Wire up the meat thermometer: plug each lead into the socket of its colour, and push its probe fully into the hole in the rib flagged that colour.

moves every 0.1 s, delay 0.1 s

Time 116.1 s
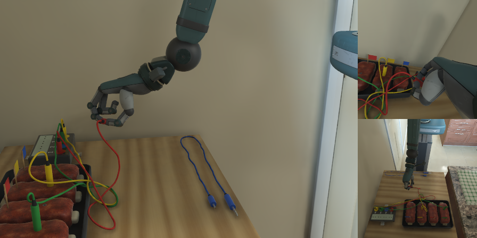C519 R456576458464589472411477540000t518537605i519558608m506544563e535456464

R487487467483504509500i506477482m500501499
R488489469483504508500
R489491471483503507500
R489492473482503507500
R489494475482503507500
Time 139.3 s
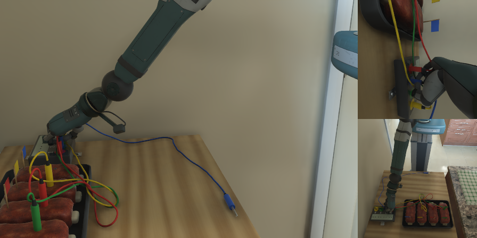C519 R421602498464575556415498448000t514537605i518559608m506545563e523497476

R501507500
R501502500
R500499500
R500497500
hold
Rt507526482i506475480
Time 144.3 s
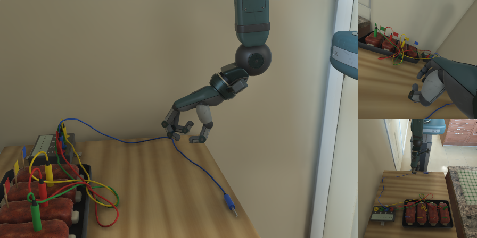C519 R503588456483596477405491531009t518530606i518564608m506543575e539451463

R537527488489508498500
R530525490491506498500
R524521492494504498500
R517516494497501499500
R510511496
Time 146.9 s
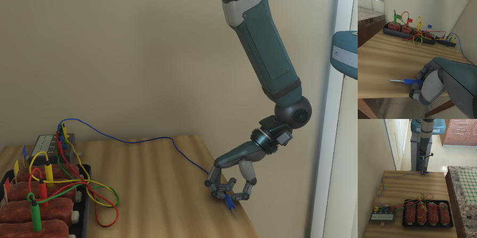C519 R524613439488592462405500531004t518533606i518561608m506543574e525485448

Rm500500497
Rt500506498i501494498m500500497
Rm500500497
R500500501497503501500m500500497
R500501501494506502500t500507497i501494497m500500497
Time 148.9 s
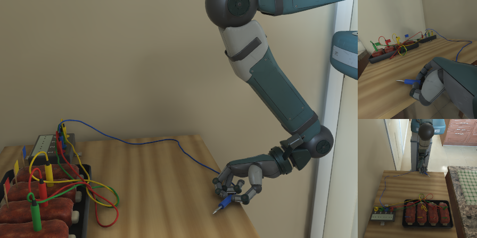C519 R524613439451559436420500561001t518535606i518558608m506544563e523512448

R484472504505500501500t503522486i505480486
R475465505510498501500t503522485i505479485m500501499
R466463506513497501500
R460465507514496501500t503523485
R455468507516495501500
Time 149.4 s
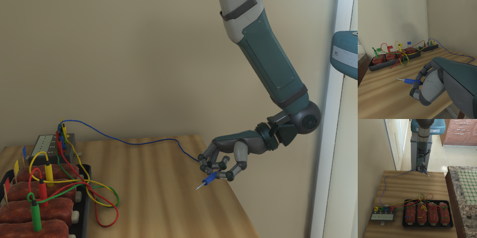C519 R514598442452566442419492559001t518535607i518558608m506545563e523489452

R453470507516494501500
R452473507517494501500
R452476507517493500500
R453478506517492500500
R455480506517492500500
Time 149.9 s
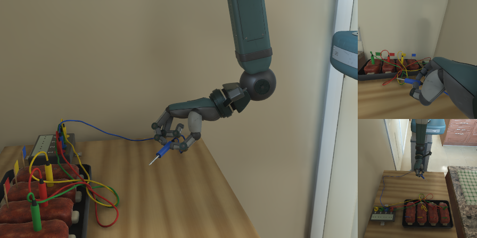C519 R489584446457581459414476545001t518535607i518558608m506545563e532462457

R458483505517492501500
R460485505517491500500
R462487504516491500500
R464488503516491500500
R466490502516490500500
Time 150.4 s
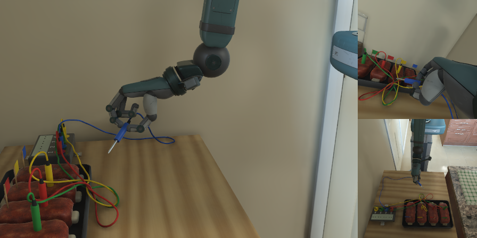C519 R467576450463590479408467521001t518535607i518558608m506545563e537453459

R468491502516490500500
R471493502516490500500
R472493502516490500500
R474495501515490500500
R477496500515490501500
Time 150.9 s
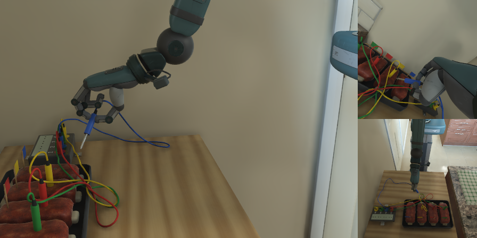C519 R451571452466594500406466494001t518535607i518558608m506545563e537454459

R479497500515489501500
R480497500516489500500
R482498500515489500500
R484499500515489500500
R485500499515489500500
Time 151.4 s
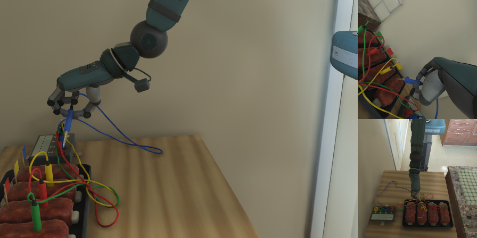C519 R439570453464591520410472467001t518535607i518558608m506545563e535457459

R486501499515489500500
R489502499515489500500
R490503499515489501500
R491503499515489501500
R492504499515489500500
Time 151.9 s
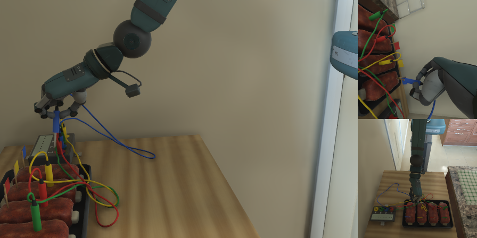C519 R432570454459583537419485443001t518535607i518558608m506545563e532461458

R494505499514489500500
R495507499512491500500
R496517500507494500500t503523483i505480486
R497524500
R498523500
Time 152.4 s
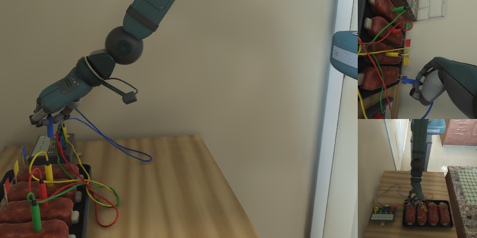C519 R429574454452574547430500428001t518535607i518558608m506545563e530466457

R499515500
R501507500
R501502500
hold
R500500500500500500500
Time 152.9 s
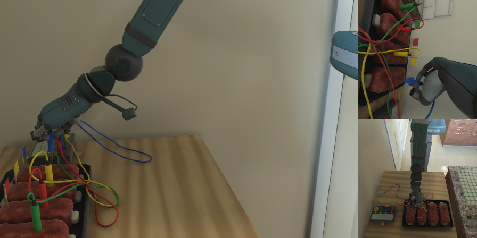C519 R428582454452574547430500428001t518535607i518558608m506545563e527472456

hold
R501501502500501498500
R501502503499501496500
R500503502499501496500
R500505501499501497500
R500505501
R500505501
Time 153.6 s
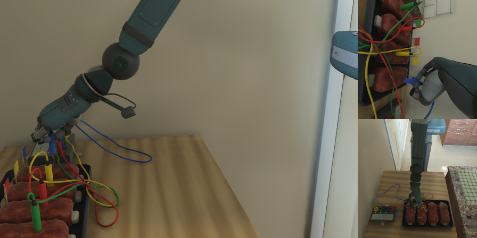C519 R429583455457577547429503429001t518535607i518558608m506545563e527473457

R500505500
R500505500
hold
R500501500
hold
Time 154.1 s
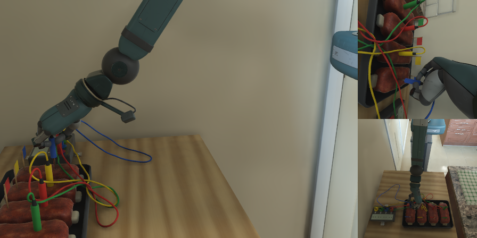C519 R429586455457577547429503430001t518535607i518558608m506545563e526474457

hold
R500502500t503525481i505478484
R500503500t503525480i505477483
R501503500
R501503500
R501506500
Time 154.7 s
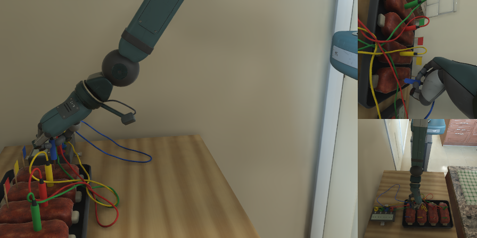C519 R429587455457577547429503429001t518536607i519558608m506545563e526475457

R500509501
R500512501
R501515501
R500514500
R501516500
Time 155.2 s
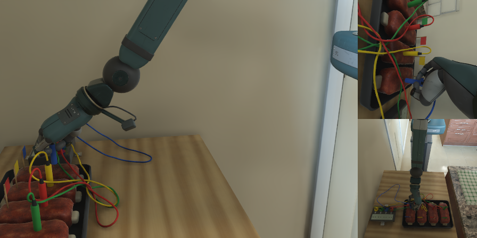C519 R429590455456577547429502430001t517536606i519559609m506545563e525478457

R501518500t505524483i506476481
R501520501
R502518501
R502517501
R502516501
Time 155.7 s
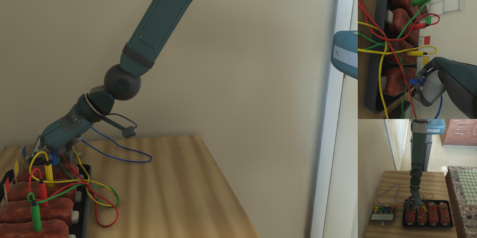C519 R429594455456577547429502430001t515536606i518558609m506546561e524481457

hold
R501511501
Rt506526482i506475481
hold
hold
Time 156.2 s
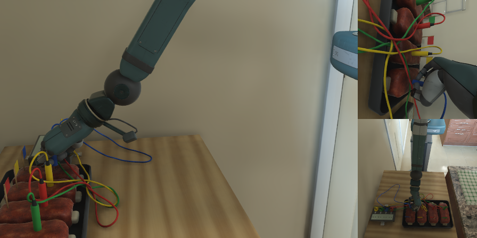C519 R429596455456577547429503429001t516536606i518558609m506546562e524483457

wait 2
R500501499t505525482i506476481
R499498499t504517490i504484489m500500503
R499493498497502498500t502503497i501497496m500499506
R499486497494505496500t502496501i500504499m500498511
R498474497492508495500t501495500i500505498m499498511
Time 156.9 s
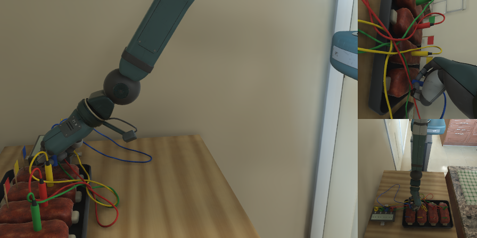C519 R429596455458578547429503430001t517536607i518558609m507546563e524483457

R497468498490509494500t500495501m499499510
R498478498490509494500t500497499m499500507
R499488499492508495500t500500499m500500504
R500496500494507495500m501500500
R500499501496505497500i500499500m500500498
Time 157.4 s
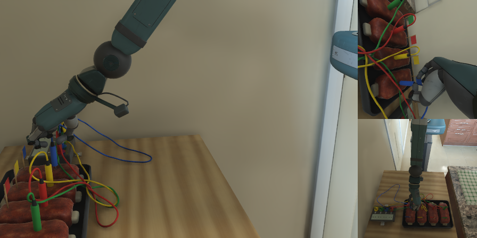C519 R429586454471587539419500441008t518531606i518563607m506543577e526474457

R500500500498503498500m500500498
R500500500499501499500
hold
hold
R499500502
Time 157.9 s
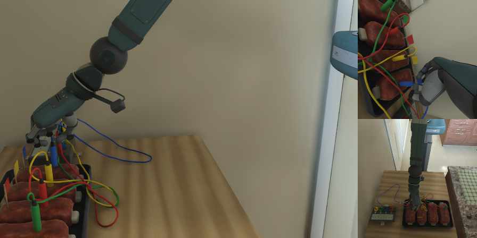C519 R429586454476590536416500445007t518531606i518563607m506543575e526474458

R499501503500500501500t500504500i500496500
hold
Ri500495500
Rt500503500i501495500
Ri501495500
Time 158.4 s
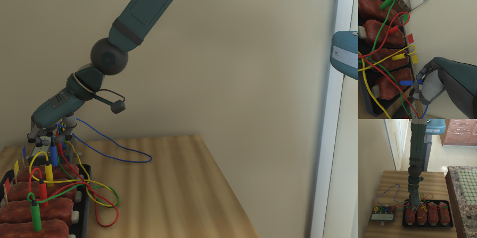C519 R429586455475590537416499445001t518535606i518558608m506543575e526475458

Ri501495500
Rt499497500i500495500
Ri500495500
Rt500501499i500498499
Rt501511495i502492494m500500497
Rt503520489i504485487
